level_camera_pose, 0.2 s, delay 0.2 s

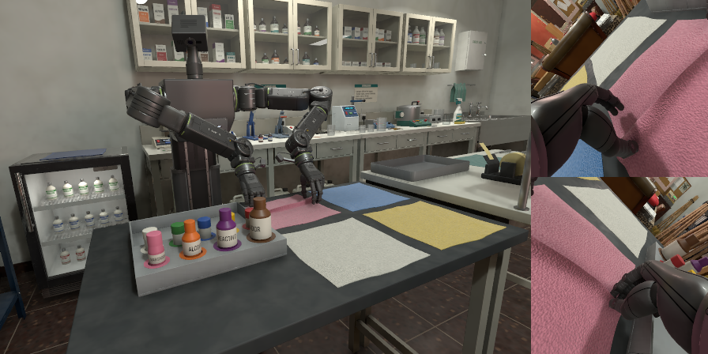R -35 313 854, 0 100 -1, 42 -1 -91, 0, tips 15 36 103, 20 47 105, 6 47 105, -8 36 47, -19 35 43. L 137 304 939, 1 100 -1, -42 1 91, 50, tips 13 -8 104, 20 -71 105, 5 -71 105, -8 -34 56, -18 -33 50. Base. Camera 327, -1 23 97, 100 4 0
R491578464500600499542499409000t500500500i500500500m500500500r500500500l500500500 L534576485501600499458501591050t500500500i500500500m500500500r500500500l500500500 B500500500

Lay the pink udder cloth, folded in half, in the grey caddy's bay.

R491578463t503530481i496482491m498483491 L535578485501600500458501591050m500499500r500500499l500500499
